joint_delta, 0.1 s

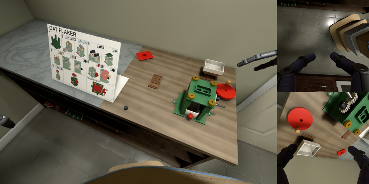R joints 113 75 -103 73 -80 27 1, 416 -503 225, 32 39 -86, -10 92 38, 107, tips 0 -62 146, 0 62 147. L joints 147 54 -125 137 -77 31 -128, 271 333 255, 0 0 -100, -41 -91 0, 30, tips 0 24 146, 0 -23 146. Torso joints 591. Base. Camera 89 -11 572, 59 -7 -80, -13 -99 0

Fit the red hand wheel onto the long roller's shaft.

R564476387538546462345501t500500500i500500500 L501500501500499502500499t500500500i500500500 B500500500
